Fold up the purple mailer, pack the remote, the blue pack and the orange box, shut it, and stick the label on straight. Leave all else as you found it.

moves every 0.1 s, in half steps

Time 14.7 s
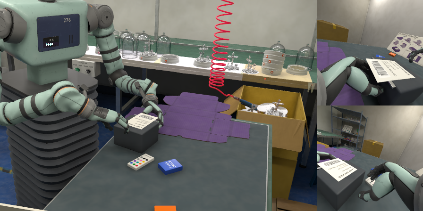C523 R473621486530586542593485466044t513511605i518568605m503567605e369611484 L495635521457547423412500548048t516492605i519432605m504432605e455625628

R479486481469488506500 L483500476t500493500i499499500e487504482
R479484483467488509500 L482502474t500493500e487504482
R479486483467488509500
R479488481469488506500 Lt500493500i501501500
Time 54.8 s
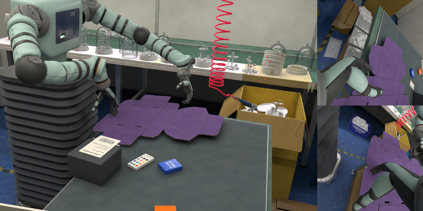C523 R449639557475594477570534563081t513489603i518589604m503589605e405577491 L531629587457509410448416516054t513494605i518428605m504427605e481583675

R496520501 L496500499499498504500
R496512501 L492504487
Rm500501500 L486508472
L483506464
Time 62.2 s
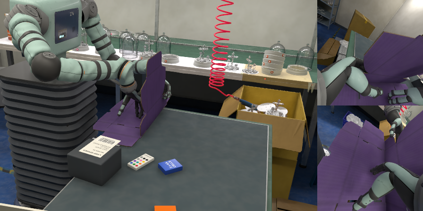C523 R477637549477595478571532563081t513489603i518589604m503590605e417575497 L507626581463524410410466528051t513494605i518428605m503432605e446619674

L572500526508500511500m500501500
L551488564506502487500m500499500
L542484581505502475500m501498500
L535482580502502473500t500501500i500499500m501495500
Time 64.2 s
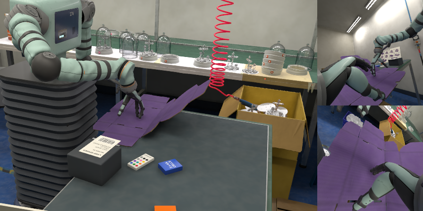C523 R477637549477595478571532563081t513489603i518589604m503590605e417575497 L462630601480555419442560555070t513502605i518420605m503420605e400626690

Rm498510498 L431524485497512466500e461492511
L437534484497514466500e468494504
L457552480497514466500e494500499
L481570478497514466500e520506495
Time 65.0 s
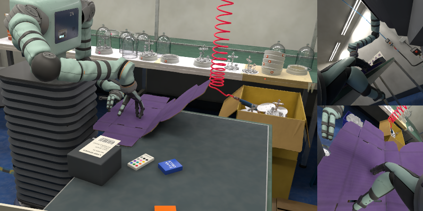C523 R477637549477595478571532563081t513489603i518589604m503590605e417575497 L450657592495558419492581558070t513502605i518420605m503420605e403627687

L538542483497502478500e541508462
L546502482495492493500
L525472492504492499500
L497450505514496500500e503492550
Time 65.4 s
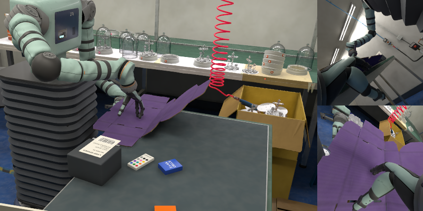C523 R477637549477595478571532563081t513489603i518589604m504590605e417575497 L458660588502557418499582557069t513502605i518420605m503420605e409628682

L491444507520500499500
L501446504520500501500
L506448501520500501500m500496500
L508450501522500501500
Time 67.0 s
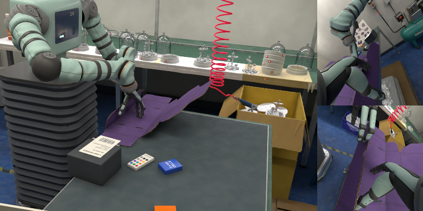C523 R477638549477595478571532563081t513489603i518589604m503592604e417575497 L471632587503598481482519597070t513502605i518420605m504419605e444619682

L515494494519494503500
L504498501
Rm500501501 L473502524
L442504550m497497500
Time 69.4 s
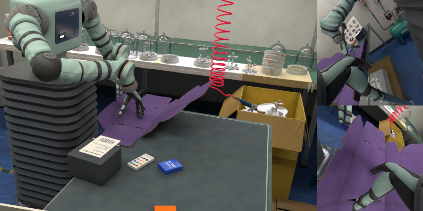C523 R477637549477595478571532563081t513489603i518589604m503591605e417575497 L461636606501600493488507599070t513502605i518420605m504420605e439617698

Rm501496501 L527490551508526501500
L538502539508524501500
L548502528508520501500
L555488517
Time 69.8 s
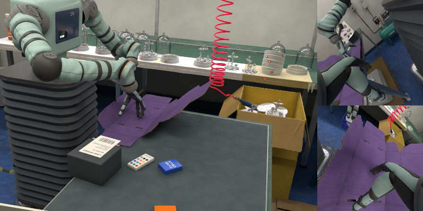C523 R477638549477595478571532563081t513489603i518589604m503590605e417575497 L469636616500600499507501600070t513502605i518420605m504420605e448608705

L555476501
Rm501496502 L552472483m499500500e539486472
L543476462
L529480446
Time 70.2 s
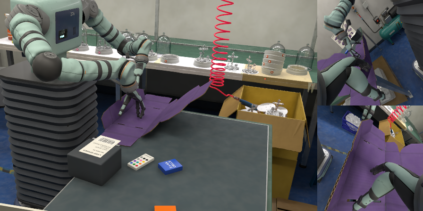C523 R477638549477595478571532563081t513489603i518589604m503590605e417575497 L481631613500600499508501600069t513502605i518420605m504420606e457605700

L512486438
L495494438m499498499
L486500445
Rm501496502 L478508457
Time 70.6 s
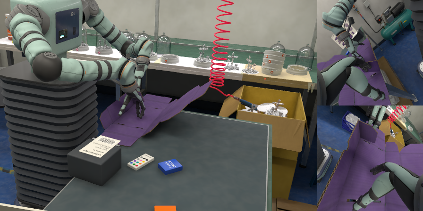C523 R477638549477595478571532563081t513489603i518589604m503590605e417575497 L481630600500600500508500600069t513502605i518421606m503419605e462605689

L473514463e488520469
L468520470i500498500m500500501e482524474
L471518480i500497500e484518484
hold
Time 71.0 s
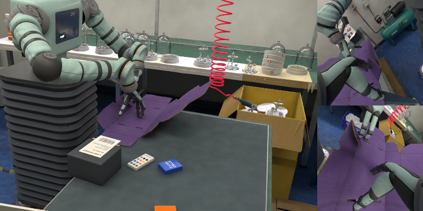C523 R477637549477595478571532563081t513489603i518589604m503590605e417575497 L475634593500600499507501600070t513502605i518420606m503419605e459609684

L503492504i500498499
L519476520
Rm501495502 L532462530
L536458529
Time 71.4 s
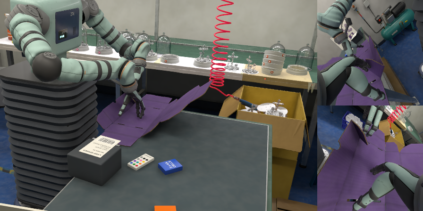C523 R477637549477595478571532563081t513489603i518589604m503590605e417575497 L479630597500600499507501600071t513502605i517418605m503419606e462606686

Rm501495501 L536454523502494502500i500501501
L534444511508482503500
L540448500510472503500
L556472494511468505500e529472478
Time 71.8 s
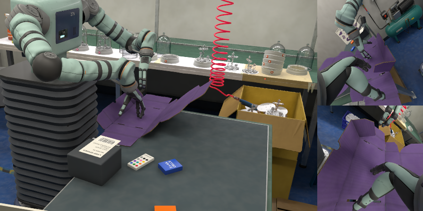C523 R478638549477595478571532563081t513489603i518589604m503590605e417575497 L488619600498600504495496600071t513502605i517419606m503419606e470597688

L566494493511468505500e522482471
L567502491512468502500e520482467
Rm501495502 L569504490512468502500
L569504490510468503500
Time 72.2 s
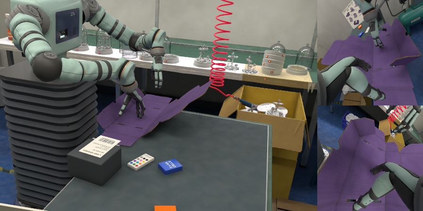C523 R478638549477595478571532563081t513489603i518589604m503590605e417575497 L503619599492599512471487595070t513502605i517419606m503419606e474593681

L567504489510468503500
Rm501494502 L569506486512468502500
L565516487512468502500
L555532486510468503500
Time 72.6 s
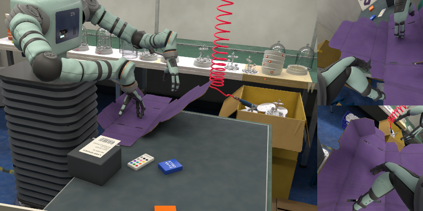C523 R478638549477595478571532563081t513489603i518589604m503590605e417575497 L518621597485597518450477583070t513502605i517419606m503419606e479587671

L537550487510468503500
L511566488512468500500
L485552496510476501500
L463512509504488499500
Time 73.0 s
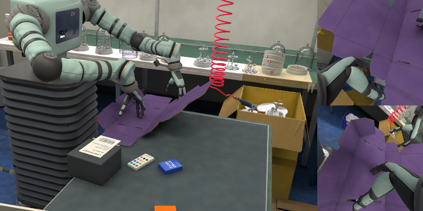C523 R478638549477595478571532563081t513489603i518589604m504590605e417575497 L522633595478595521433469568070t513502605i517419606m503419606e477589664

L448478515500500498500
Rm501494502 L440470518500508500500i501502500
L439474511500516502500
L444480492502522502500i501503500
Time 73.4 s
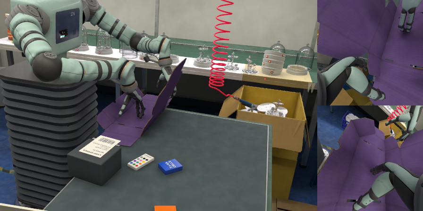C523 R478637549477595478571532563081t513489603i518589604m503590605e416575497 L510628598480596522436470571071t513502605i517419605m503419606e476591672

L452486472500526500500
L464492457498528500500
L480498444496528499500
L500508439494528497500i501500500
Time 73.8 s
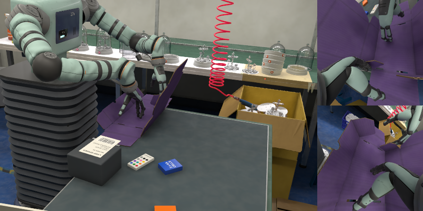C523 R477637549477595478571532563081t513489603i518589604m503590605e417575497 L503627589485596524451472583069t513502605i517421605m503419606e476591667

L513518446493526495500i501499500
L518524457491522495500i500499500m501500499
L515524474492516497500i500499500
L507512491
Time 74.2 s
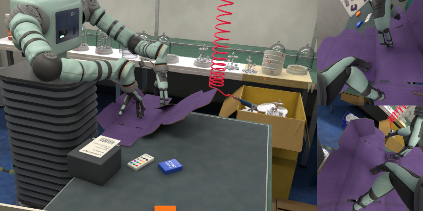C523 R478637549477595478571532563081t513489603i518589604m504590605e417575497 L507632579491597521465477591069t513502605i518420605m503420605e475592659

L497492510
L487472534
L481460551m500499500e503506550
L480456557
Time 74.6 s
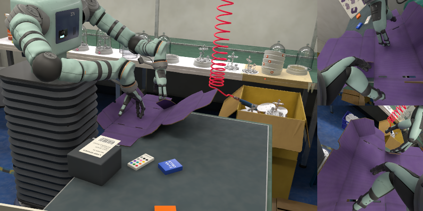C523 R478637549477595478571532563081t513489603i518589604m504590605e416575497 L505628585492598520465479591069t513502605i518420605m504420605e475593665

L477452556496500499500t500495500i500505500m500505500
L473446552483500494500
L476454558475502491500i500505500m500505501
L485480579473502492500t500496500i500504500m500504501
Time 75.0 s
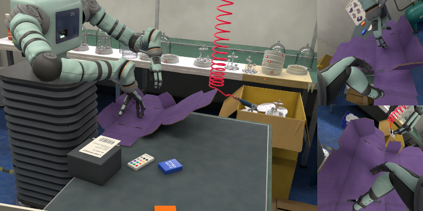C523 R478637549477595478571532563081t513489603i518589604m504590605e416575497 L500618597497600508466491593060t513497605i518425605m504424605e473594682

L489504592473500492500t500496500m500502500
L483520595472500490500t500484499i499510500m500505499e412546607
L476530592470502490500t500499500i500501500m500501500e395546599
L472536587470502490500e385536591
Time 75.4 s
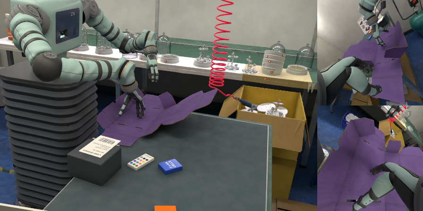C523 R478637549477595478571532563081t513489603i518589604m503589605e416575497 L496622617504599486467515593045t513488604i518432606m504429605e454604706

L469538585472500490500i500496500e380526579
Rm501495501 L469540583472500490500e378518567
L472552575472502490500t500501500e385514546
L478570558472502490500e397520516
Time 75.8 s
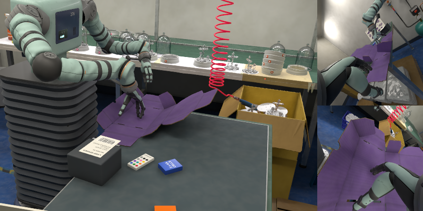C523 R477638549477595478571532563081t513489603i518589604m503589605e417575497 L490631634512593464470537588054t513494605i518428606m504428606e428608720

L487584538470500490500e413534484
L496594517472500490500e435546453
L503580494479500491500e468544442
L508544471
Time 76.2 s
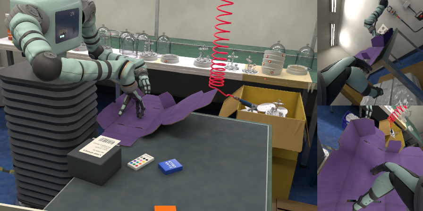C523 R477638549477595478571532563081t513489603i518589604m504589605e417575497 L489650638518582446473557577054t513494605i518428606m504427606e413617712

L507510463
Rm501497502 L502488471
L498470482502504500500
L498450482502508500500
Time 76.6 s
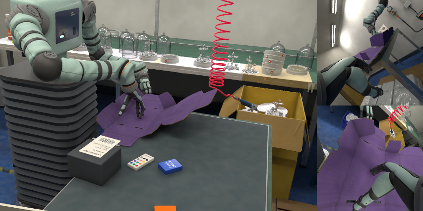C523 R477638549477595478571532563081t513489603i518589604m503587606e417575497 L490649632518582445474558578052t513494605i517431606m503429605e416618710

Rm501499501 L497438480504512499500i501496500
L499434480506514501500
Rm502501501 L497436476506514501500i501495500
L494446471506514501500i501495499m500498500
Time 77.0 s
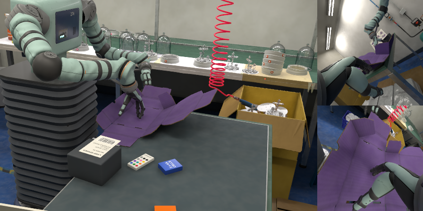C523 R477638549477595478571532563081t513489603i518589604m503587606e417575497 L490636629513584447481555581053t513494605i518430606m503428605e425613715

Rm501502500 L494460475506512501500i501495499
Rm501502500 L496480486
Rm501503500 L497492494
hold
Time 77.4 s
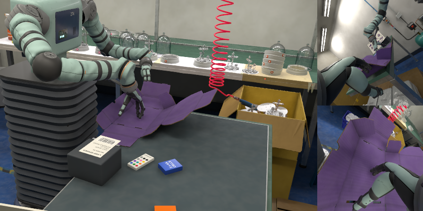C523 R477638549477595478571532563081t513489603i518589604m503587605e417575497 L490631626509585448485553583055t513494605i518427605m503427605e430611716

Rm501504500
L497490492502504500500i500498500m500501500
L495472478504510499500
Rm502504500 L491462467508514501500i500499500
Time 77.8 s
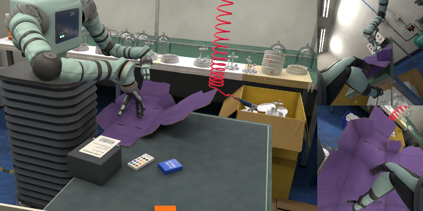C523 R477638549477595478571532563081t513489603i518589604m503588605e417575497 L489629624508585448488552584055t513494605i518426605m503427605e433610716

Rm502505500 L491464461508514501500
L490468459508514501500
L490468459508514501500e545492476
Rm501506500 L487468453508516499500i500500501e548492469
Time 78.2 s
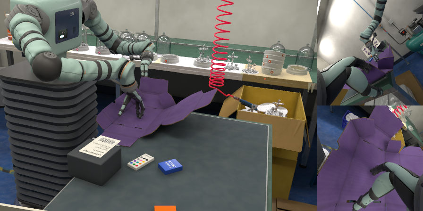C523 R477638549476595478571532562081t513489603i518589604m504588605e417575497 L487622616502589453496547588055t513494605i518426605m503428605e444607712

L484470440508520499500
L480478432506518501500
Rm501507500 L478488432i501500500
L483496448500502500500
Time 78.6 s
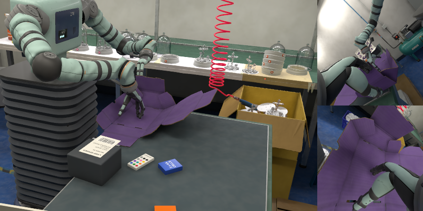C523 R477638548477595478571532563081t513489603i518589604m504588605e417575497 L483618602496590458506543590054t513494605i518427606m503428605e455605703

L490498475
Rm501508500 L501500508502498500500i500499499
L511502539504494499500
L518504560506492499500
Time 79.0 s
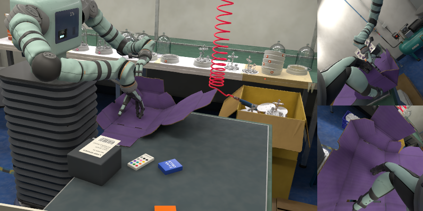C523 R477637548477595478571532563081t513489603i518589604m504589606e416575497 L484618602498591459505541591054t513494605i518428605m503428605e455605703

Rm501508499 L519504566506492499500e480486545
L517512564506490499500e474490542
L514528561508486501500e469496539
L514538557510482501500i500501501
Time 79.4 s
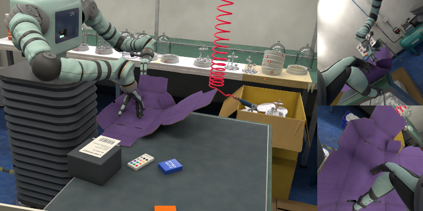C523 R477637548477595478571532563081t513489603i518589604m504589606e416575497 L487622617501593463497537593054t513494605i518427605m503428605e449603713

Rm501509498 L512542555510482501500
L499536553508486501500t500505500i500496500m500494500
L476522548508494501500t500510500i500490500m500489500
Rm500509498 L458506530508498499500t500515499i500485499m500485500
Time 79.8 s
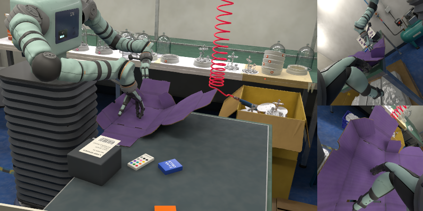C523 R477638548477595478571532563081t513489603i518589604m504589605e416575497 L487630629504595470488531594063t513498605i518423606m503423606e440601721

Rm500510498 L454492500506500499500t500512499i500488499m500488500
L460484471506502501500
L473480451506502501500e528512470
L480478442506502501500e536518457
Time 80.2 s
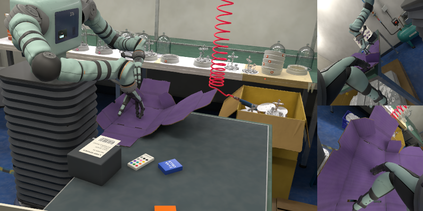C523 R477638548477595478571532563081t513489603i518589604m503589605e417575497 L478627624504597474488526596081t513510603i518412605m503411606e441602720

L481476438506502501500e541516450
R496508501m501510499 L483476438506500501500e543514446
L483480438506500501500
L483482438504502501500
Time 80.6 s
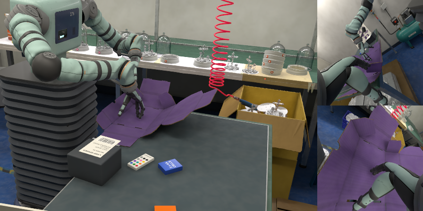C523 R477638548477595478571532563081t513489603i518589604m504589605e417575497 L475623611503598480488521597081t513510603i518412605m503411606e450605708

L485482437504502501500
L486492439506494501500
Rm500511499 L480508444506480501500e499530436
L477520451504470501500e477542437
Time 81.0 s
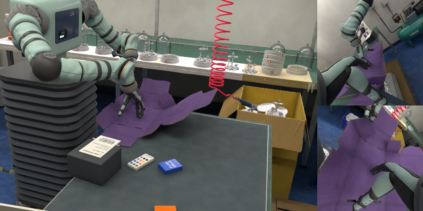C523 R477637548477595478571532563081t513489603i518589604m504589605e417575497 L471622597503599484482516597081t513510603i518412605m503411606e456609694

Rm500511498 L477524453504468501500e469542438
Rm500511498 L481530452504468501500
L487534451504468501500
Rm500511498 L494538454504468501500
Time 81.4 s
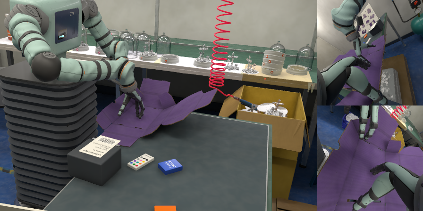C523 R477637548477595478571532563081t513489603i518589604m504589606e417575497 L467629586505599489458512590081t513510603i518412605m503411606e448617680

L496540456504468501500
L505532463509474505500e482510444
L519512477517486510500e523486450
L526496486522496515500e553468456
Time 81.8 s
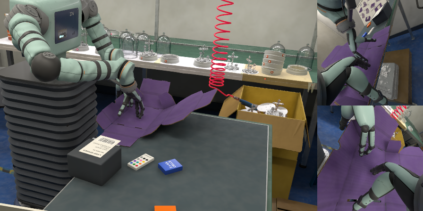C523 R477637548477595478571532563081t513489603i518589604m504590605e417575497 L469636578502600498442503581081t513510603i518412605m503411606e446619667

L529492490523500517500e561460459
L529492492523498517500e557458462
Rm500511497 L527494494523492519500e552456465
L526496496521488519500e546456469
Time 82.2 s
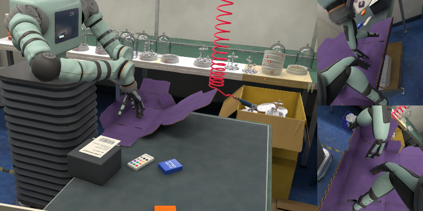C523 R477637548477595478571532563081t513489603i518589604m504590605e417575497 L474635577488598515440480578081t513513602i518412605m503411606e459609658

L524498499521486519500t499497501e543454472
L522498501521484517500t499496501e541452472
Rm499511498 L522498501521486517500e537450473
L518498501518488516500e529458474
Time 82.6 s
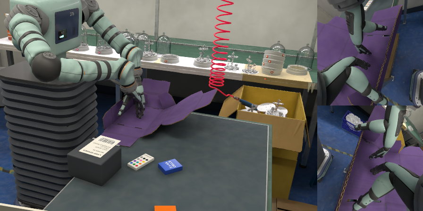C523 R477638548477595478571532563081t513489603i518589604m504590605e417575497 L479635577472592529437460566081t513511603i518412605m503411606e468599652

L508502501512494512500t499497501
L502508500507498509500
L500510500505500505500
Rm500511499 L500510502505500505500
